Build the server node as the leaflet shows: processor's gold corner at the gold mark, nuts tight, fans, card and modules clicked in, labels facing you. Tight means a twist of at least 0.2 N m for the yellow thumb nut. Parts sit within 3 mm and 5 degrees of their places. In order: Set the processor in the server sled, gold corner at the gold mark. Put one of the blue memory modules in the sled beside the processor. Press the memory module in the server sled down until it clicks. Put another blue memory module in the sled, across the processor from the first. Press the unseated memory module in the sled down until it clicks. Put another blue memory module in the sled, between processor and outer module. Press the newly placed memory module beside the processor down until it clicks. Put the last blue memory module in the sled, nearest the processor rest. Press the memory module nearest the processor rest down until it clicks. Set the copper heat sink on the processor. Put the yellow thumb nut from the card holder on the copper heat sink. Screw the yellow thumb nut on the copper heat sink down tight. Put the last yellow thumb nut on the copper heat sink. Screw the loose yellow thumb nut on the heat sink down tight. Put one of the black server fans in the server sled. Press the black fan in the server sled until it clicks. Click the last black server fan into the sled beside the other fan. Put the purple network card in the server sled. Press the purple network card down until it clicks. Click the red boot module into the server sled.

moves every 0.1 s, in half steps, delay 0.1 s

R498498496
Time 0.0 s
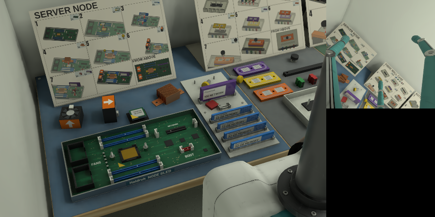C543 R527574440450519585583481553175t500404700i583548700m417548700e637589416

R494508496498500502500t500506500i495497500m505497500
R486522495492500504500t500512500i490494500m510494500
R476548493484500507500t500512500i490494500m510494500
R464574492476498509500t500511500i491495500m509495500
R453594490473498511500t500511500i490495500m510495500
R451604489469500514500t500511500i490495500m509495500
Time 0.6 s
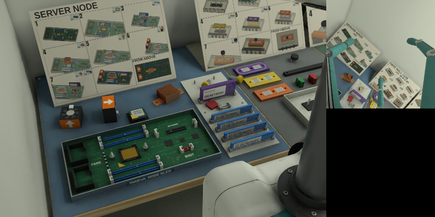C543 R524580440449523583583487554152t500418700i571541700m429541700e635591418

R449606487467500514500t500511500i491495500m509495500
R449606489467502514500t500506501i492495501m508495501
R449608489467502514500t500526500i467481499m533481499
R449608489467502514500t500502499i498499499m502499499
R449610489467502514500t500514499i484490499m516490499e473560515
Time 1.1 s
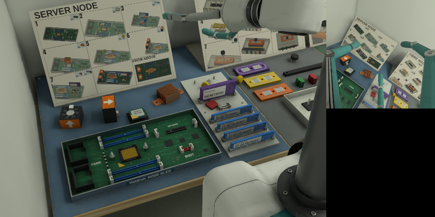C543 R515603438447536577584508554108t500438701i551530701m448530701e627600424

R451608489469504512500t500488499i516509499m484509499
R451610489469504512500t500492500
R451608489469506512500
R451608491467506512500
R451608491466506510500m499501500
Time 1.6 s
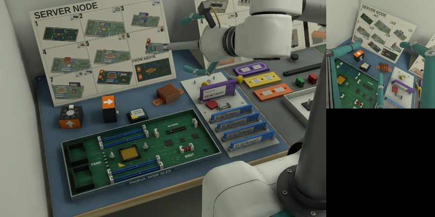C543 R505626436445548569583527548118t500434700i556532699m444532699e619612428

R455598490470506508500
R466580492476504505500
R476552493486502505500
R488526495492502502500
R494510496
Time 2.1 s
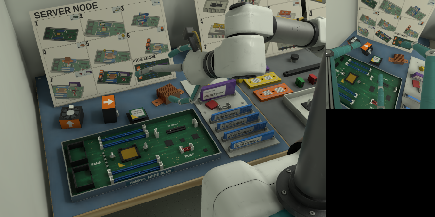C543 R497645434444557561583540539120t500434700i557533699m442533699e613625429

hold
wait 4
R498496496
R498494494
hold
hold
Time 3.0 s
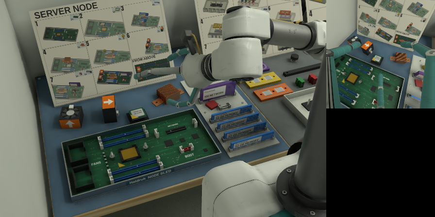C543 R496647434445558560583541538120t500434700i557533699m442533699e613626429

hold
hold
R492502500492506500500t500505500i494497500m505497500
R486508507480514503500t500511500i490494500m510494500
R475516515462526504500t500511500i489494500m511494500
R467522522448536507500t500511500i489494500m511494500
